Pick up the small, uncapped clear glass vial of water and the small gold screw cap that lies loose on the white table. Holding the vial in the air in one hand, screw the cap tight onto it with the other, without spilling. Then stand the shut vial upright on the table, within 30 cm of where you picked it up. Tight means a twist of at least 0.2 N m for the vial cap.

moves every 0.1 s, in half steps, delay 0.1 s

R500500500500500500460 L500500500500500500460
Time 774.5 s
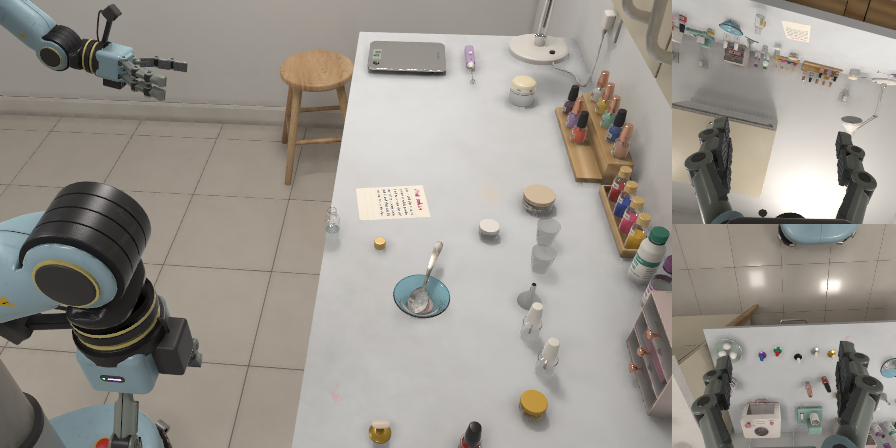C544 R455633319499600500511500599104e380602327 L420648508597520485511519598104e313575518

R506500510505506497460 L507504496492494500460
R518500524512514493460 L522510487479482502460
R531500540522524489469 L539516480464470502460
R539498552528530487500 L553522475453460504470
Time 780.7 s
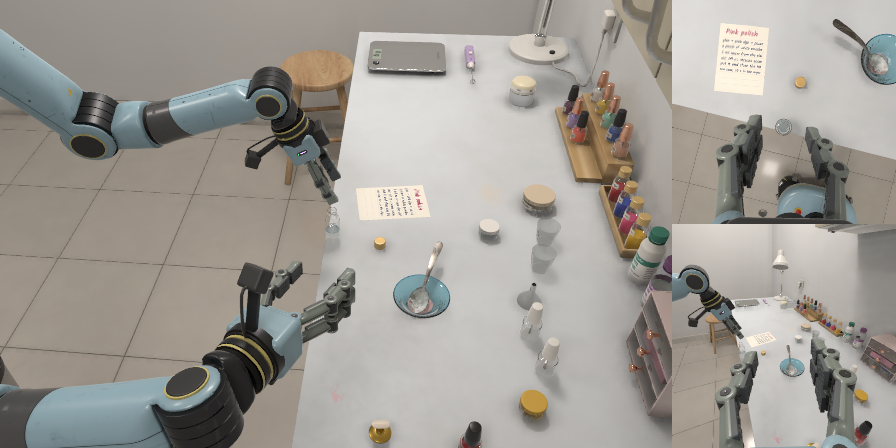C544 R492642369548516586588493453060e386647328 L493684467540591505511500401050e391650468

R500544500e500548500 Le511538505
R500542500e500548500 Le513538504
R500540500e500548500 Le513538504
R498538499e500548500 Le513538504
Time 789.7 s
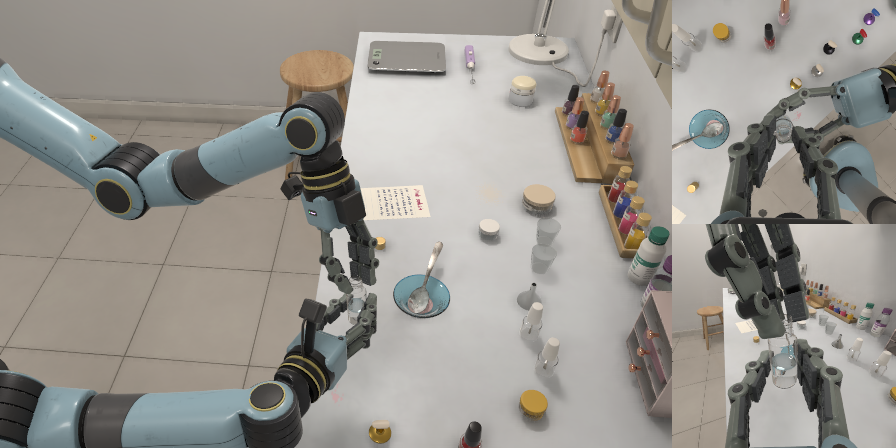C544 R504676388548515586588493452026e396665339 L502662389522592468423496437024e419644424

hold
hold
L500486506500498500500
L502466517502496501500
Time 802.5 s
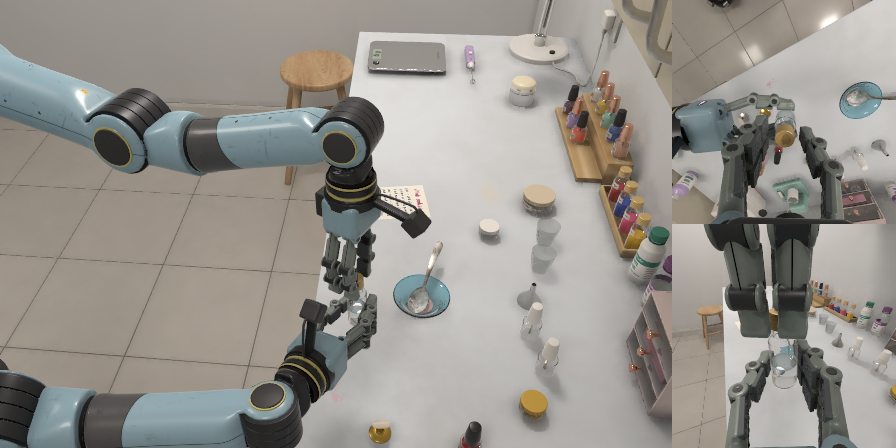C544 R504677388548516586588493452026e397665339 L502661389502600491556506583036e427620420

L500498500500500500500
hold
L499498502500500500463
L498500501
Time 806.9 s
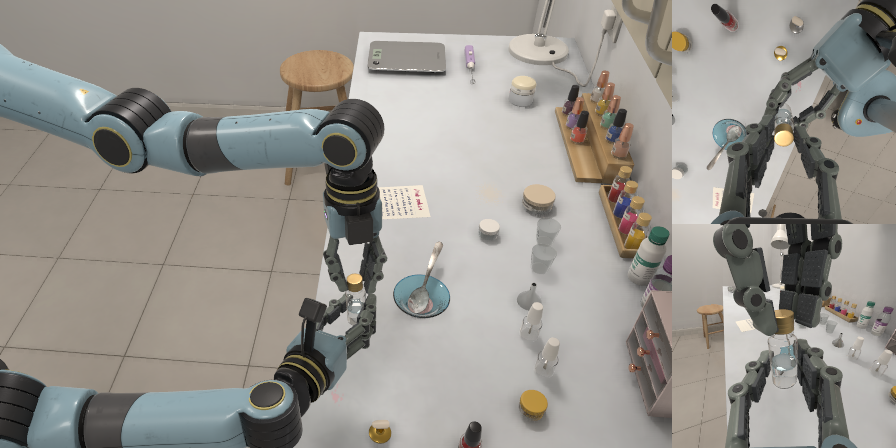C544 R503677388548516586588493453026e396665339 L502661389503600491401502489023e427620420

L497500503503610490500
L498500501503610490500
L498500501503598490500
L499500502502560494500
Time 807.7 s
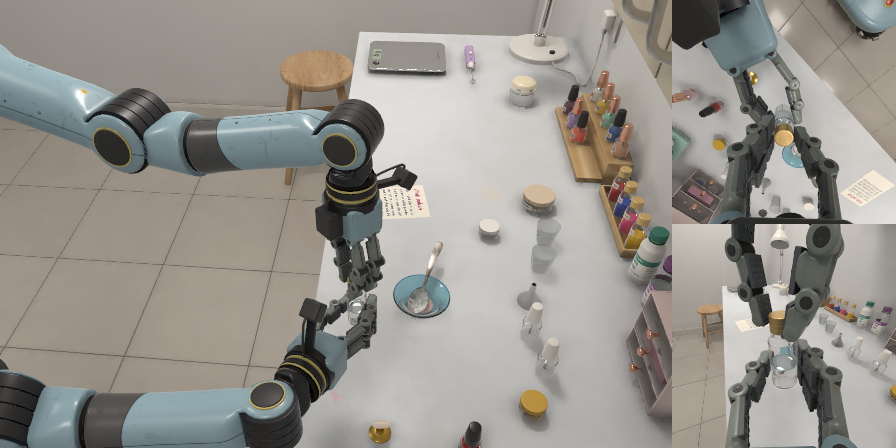C544 R504677388548516586588493452026e396665339 L502661389502600491441509580023e427620420

L498500501503590490500
L498500499502586492500
L498500499502566494500
L498500501501544496500
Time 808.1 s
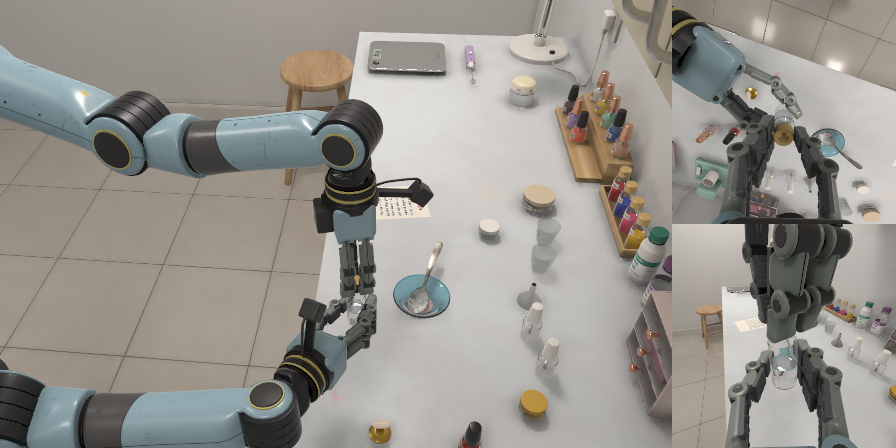C544 R504677388549516586587492452026e396665339 L502661389503600491490509599023e426620420

L498500501501524498500
hold
hold
hold
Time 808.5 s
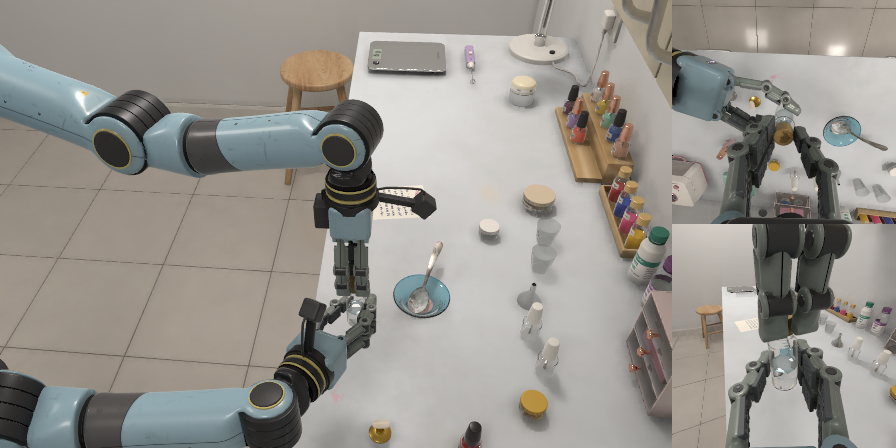C544 R504677388548516586587493452025e396665339 L502661389503600491511509599022e426620420

L498498499500500500500
hold
hold
hold
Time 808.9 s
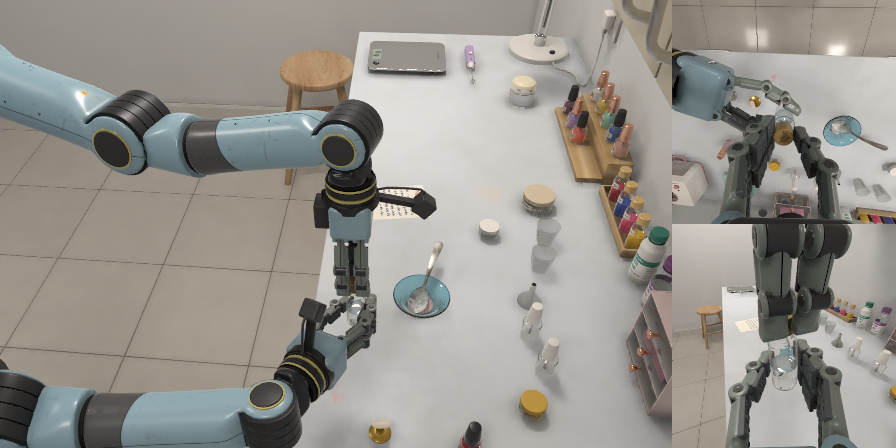C544 R504677388548516586587493452025e396665339 L502661388503600491511509599022e426620420

L499500502500500500510
hold
hold
L498498499
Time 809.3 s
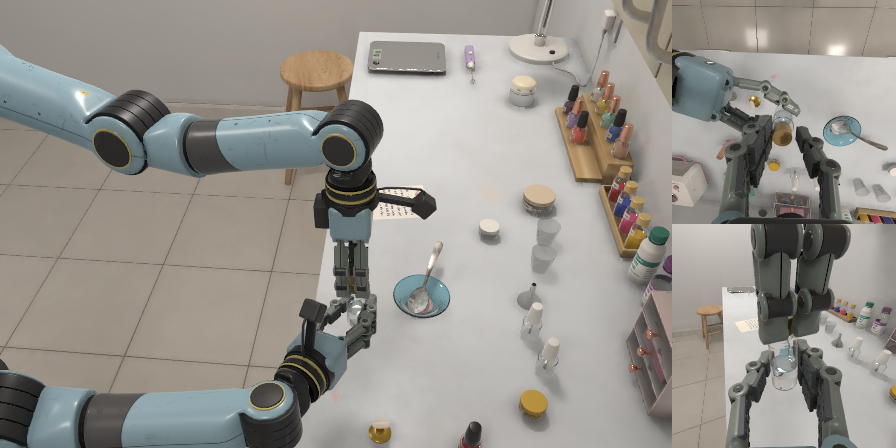C544 R504677388548516586588493452025e397665339 L502661389503600491511509599029e426620420

L498498499499488502500
L498498501499460504500
L499498502498434506500
L499500502498422508500
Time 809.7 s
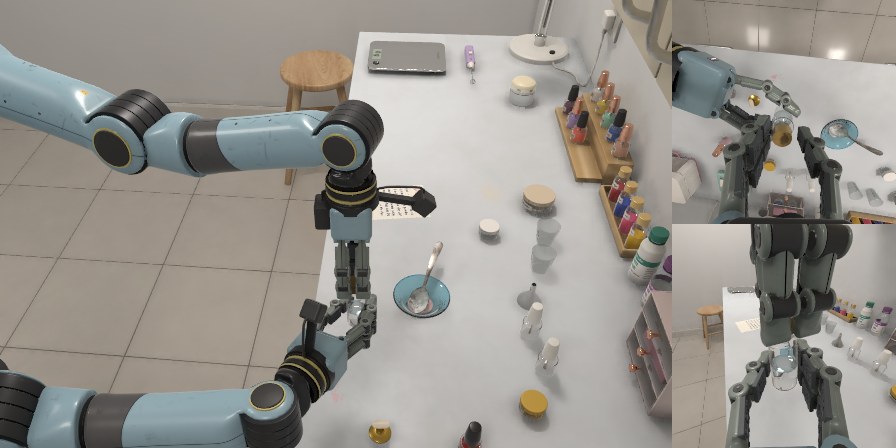C544 R504677388548516586588493452025e397665339 L502661389503600491500509600032e426620420

L500498500498432508500
L498498499499462504500
hold
hold
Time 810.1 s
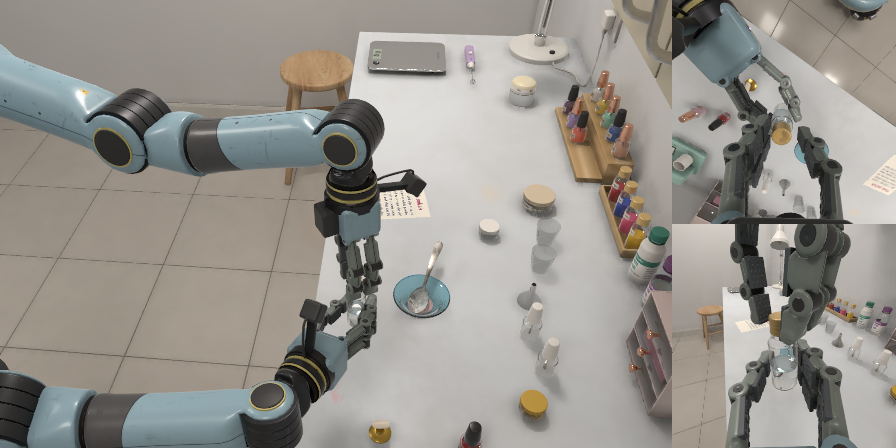C544 R504677388548516586588493452025e397665339 L502661389503600490457510590032e427620420

hold
hold
hold
hold
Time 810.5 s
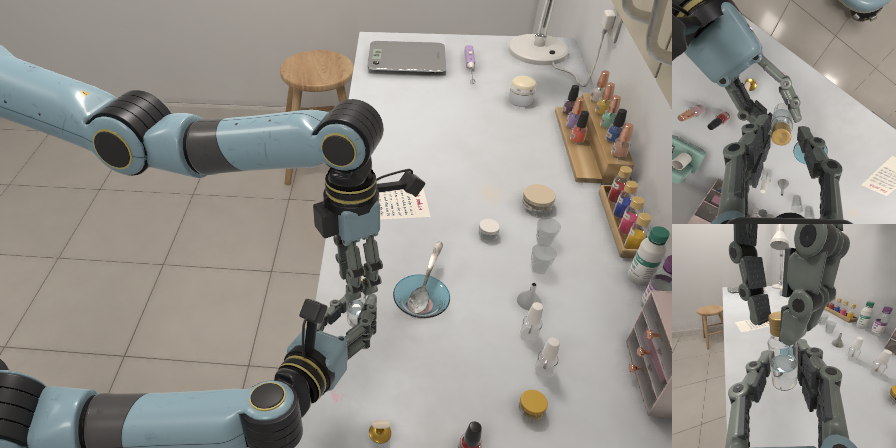C544 R504677388548516586588493452025e397665339 L502661389503600491457510590032e426621420

hold
L498498501501518498467
L498498501501536496500
L498498499501546496500
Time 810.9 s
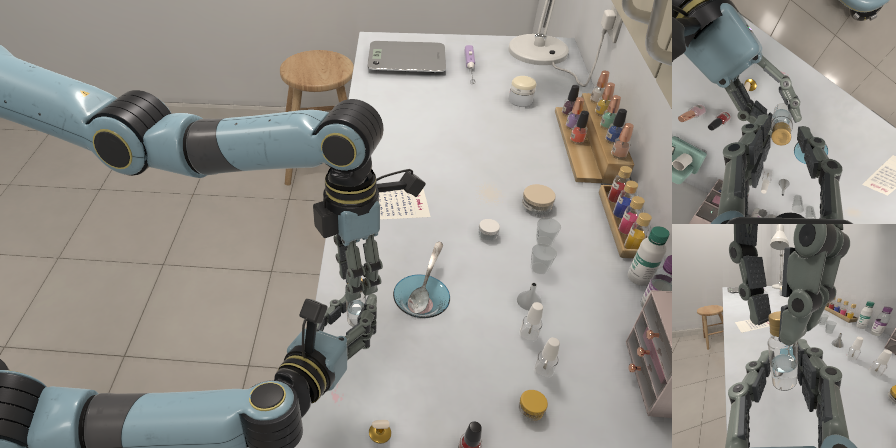C544 R504677388548516586588493452025e397665339 L502661389503600491461510591032e426621420

L498500499503544497500
L498500501503534497500
L498498501501522498500
L498498501500512500500
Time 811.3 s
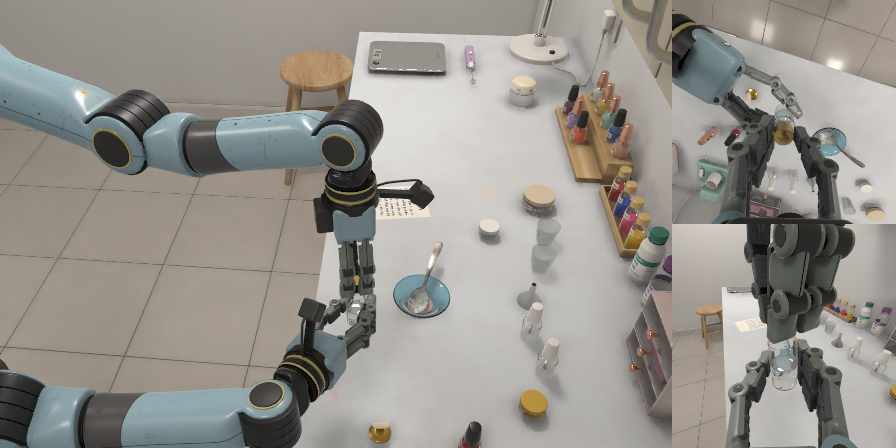C544 R503677388549516586587492452025e396665339 L502661389503600491486509599022e426620420

hold
hold
L498500501500510500500
L497500503501518498500
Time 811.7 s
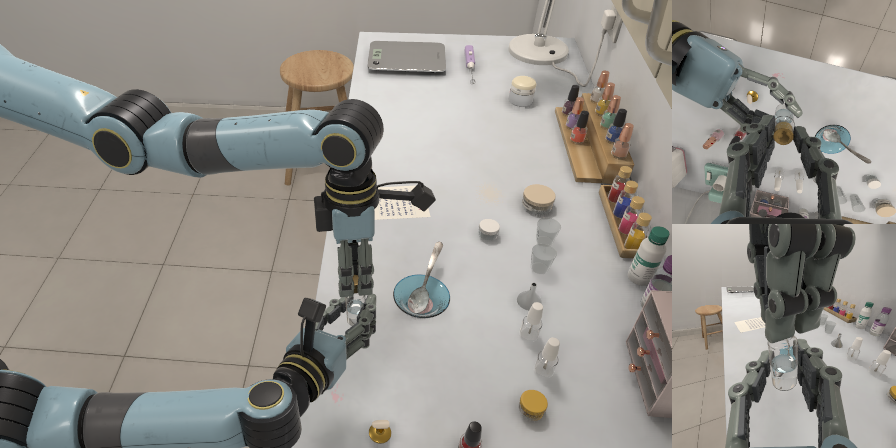C544 R503677388549516586587492452025e396665339 L502661388503600491493509599022e426620420

L497500503501520498500
L498500501502516501500
L498500501502512501500
hold
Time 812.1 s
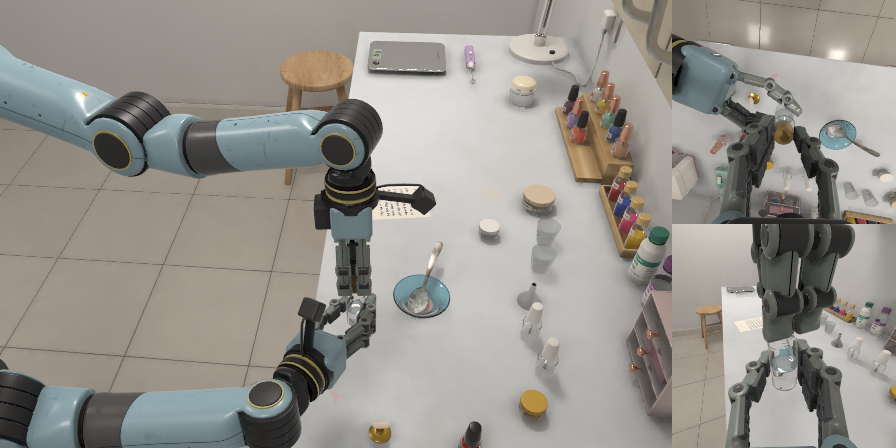C544 R503677388549516586587492452025e396665339 L502661389503600491503509600022e426620420

hold
hold
R498498499500500500500
hold
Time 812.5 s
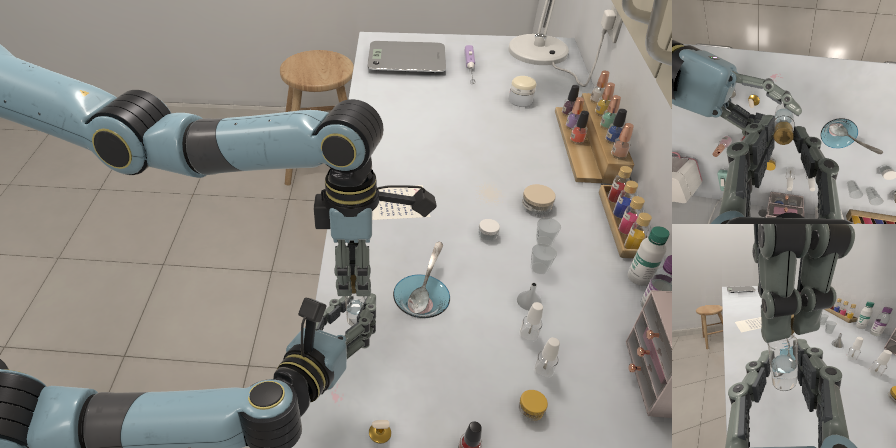C544 R503677388548516586588493452025e396665339 L502661389503600491506509599022e426620420

hold
R500498500 L498498501
R500498500500500500540
hold
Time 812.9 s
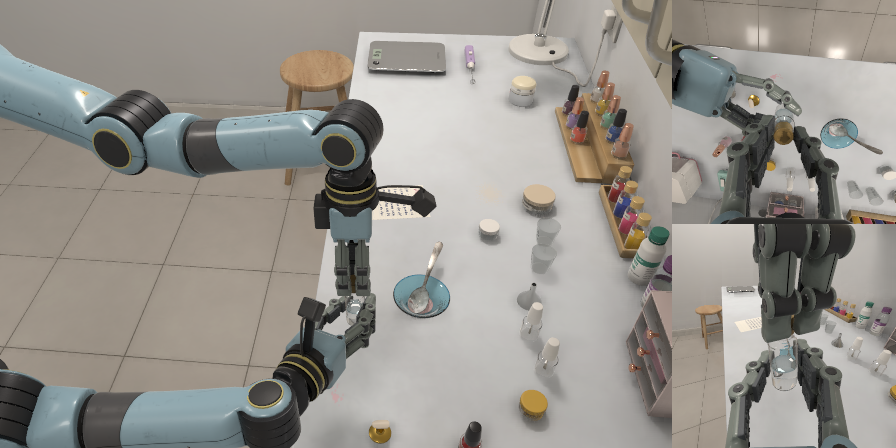C544 R503677388549516586587492452025e396665339 L502661389503600491506509599022e426620420

hold
R498500499
hold
hold
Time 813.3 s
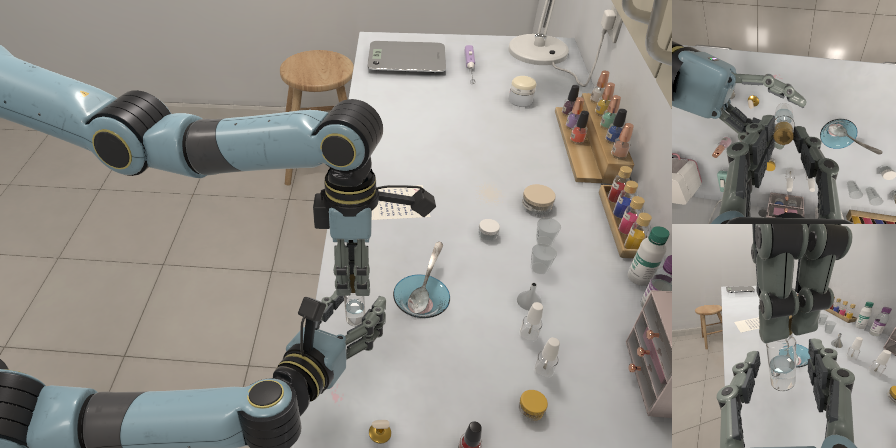C544 R503677388549516586587492452056e396665339 L501661389503600491506509599022e426621420

R498498499 L499500502
R492496485 L508506517500498500500
R482492468502498501500 L517514538500496500500
R470490450 L514538554502488501500
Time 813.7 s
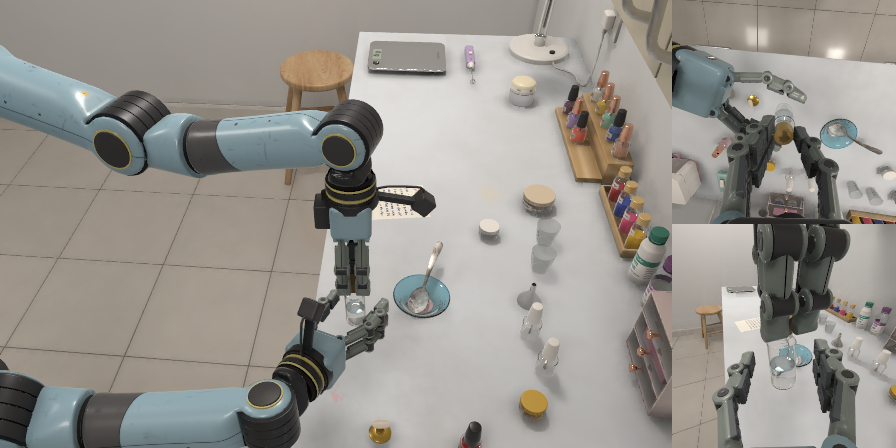C544 R503677388549516586587492452065e395666339 L502661389503600491506509599022e427620421

R461486439 L507564558504478501500
R451484437500500500500 L496586559507472504500
R444482439 L493592556509470505500
R444482449 L490590551509470505500
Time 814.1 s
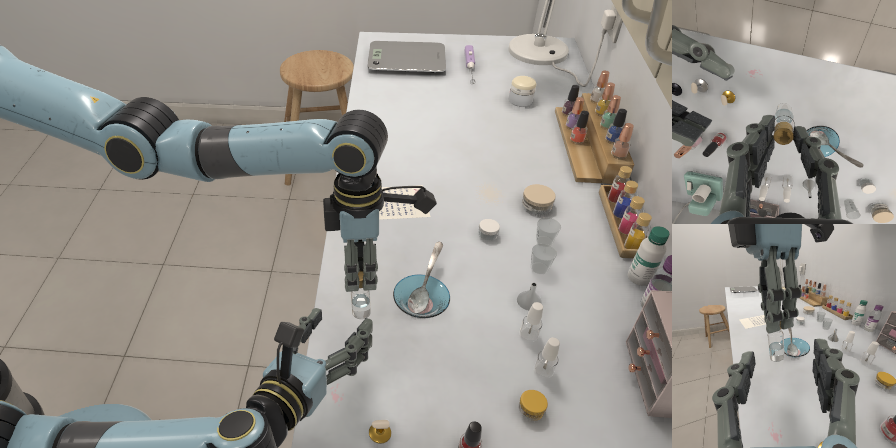C544 R497675377548516586588493452065e389672332 L504671400502600493495507600022e427628426

R450482457 L488582542508474502500
R458486465 L490568530506480502500
R465488470 L493558519504488501500
R473492478 L498542508502494501500
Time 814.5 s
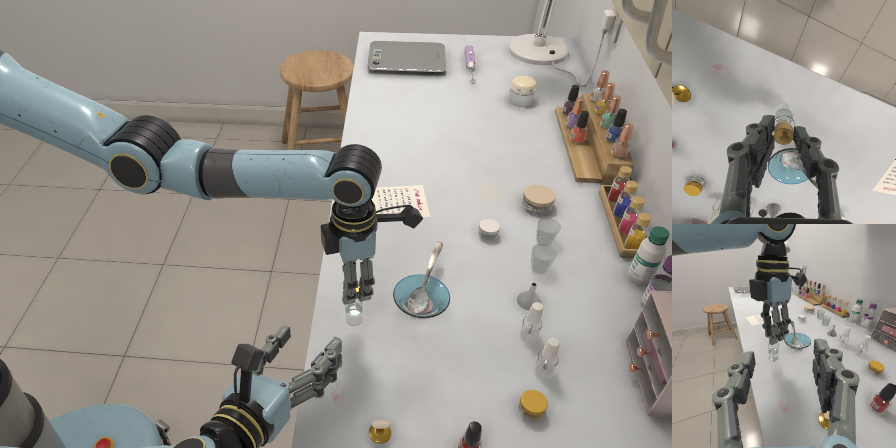C544 R486671366548516586587493452065e381678326 L502691410500600499474501597022e424637429

R481494484 L497530503
R490496493 L500514500
R497496497500500500500
hold
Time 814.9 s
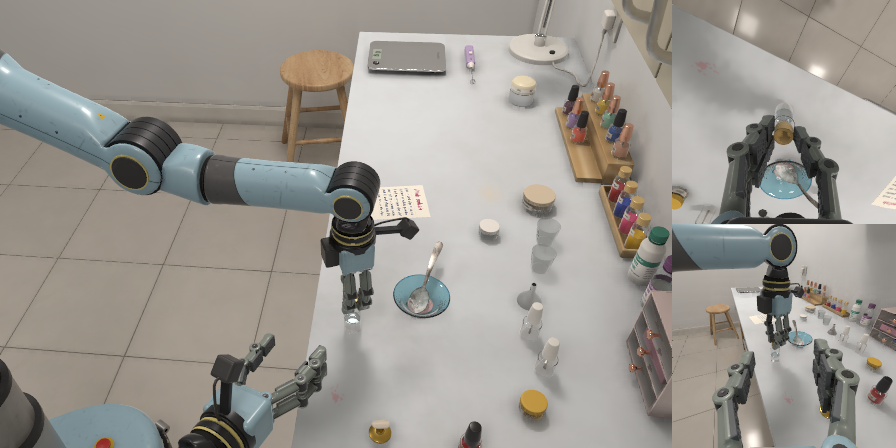C544 R482670363548515586588493452065e377679323 L502697411500600500472500596022e424637430

hold
hold
L500500500
hold
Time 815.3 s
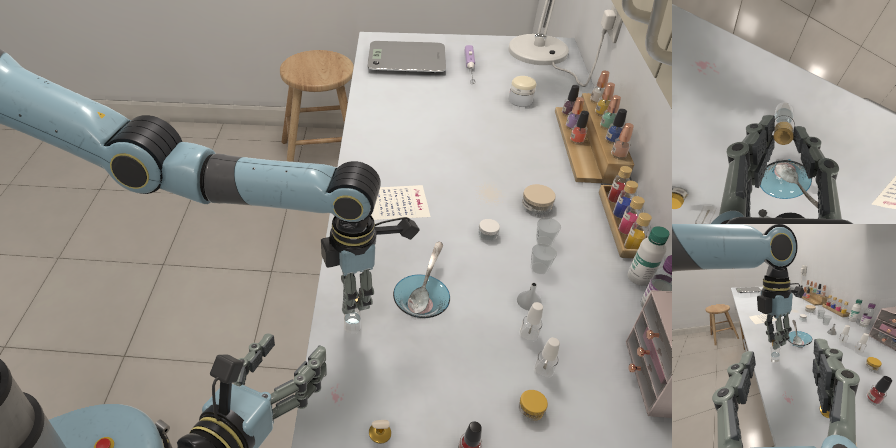C544 R482669363548516586588493452065e377679323 L502697411500600500472500596022e425637430

hold
hold
hold
hold
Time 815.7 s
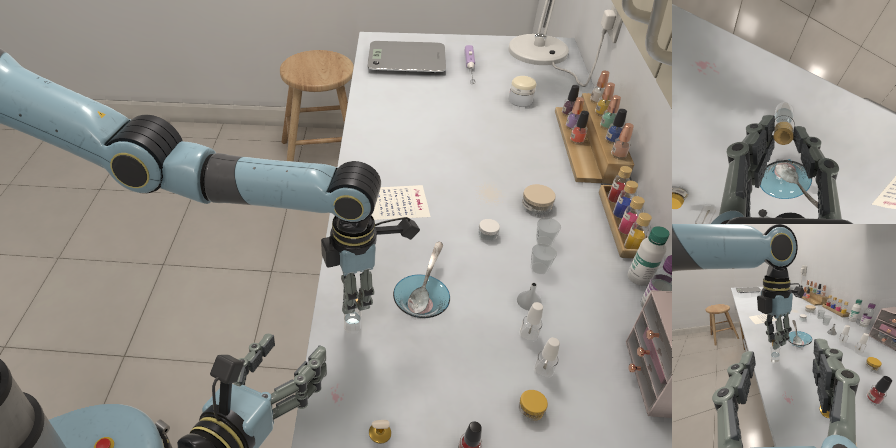C544 R482669363548516586588493452065e377679323 L502697411499600500472500596022e425637430

hold
hold
L500500500500500500537
hold
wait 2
